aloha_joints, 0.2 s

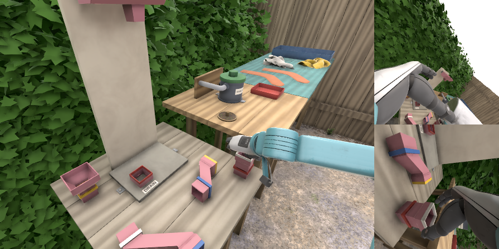R joints -24 74 29 130 -155 63 -165, 479 -496 114, 16 -62 -77, 97 26 0, 74, tips 15 2 125, 21 91 125, 4 91 125. L joints 79 88 45 121 -45 80 -58, 177 251 643, 14 -99 0, -99 -14 -3, 96, tips 15 12 123, 21 -106 124, 4 -106 125. Torso joints 145. Base. Head -37 33. Camera 216 -53 535, 68 -50 -54, -60 -80 0
[1.381, 1.538, 0.785, 2.117, -0.790, 1.397, -1.013, 1.00, 0.015, 0.012, 0.123, 0.021, -0.106, 0.124, 0.004, -0.106, 0.125, -0.418, 1.294, 0.509, 2.272, -2.706, 1.102, -2.874, 0.77, 0.015, 0.002, 0.125, 0.021, 0.091, 0.125, 0.004, 0.091, 0.125, 0.145, 0.000, 0.000, 0.000, -0.638, 0.572]

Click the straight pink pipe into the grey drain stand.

[1.381, 1.534, 0.785, 2.120, -0.792, 1.399, -1.012, 1.00, 0.015, 0.012, 0.123, 0.021, -0.106, 0.124, 0.004, -0.106, 0.125, -0.427, 1.286, 0.473, 2.206, -2.736, 1.023, -2.881, 0.69, 0.015, 0.006, 0.125, 0.021, 0.086, 0.125, 0.004, 0.086, 0.125, 0.145, 0.000, 0.000, 0.000, -0.638, 0.572]
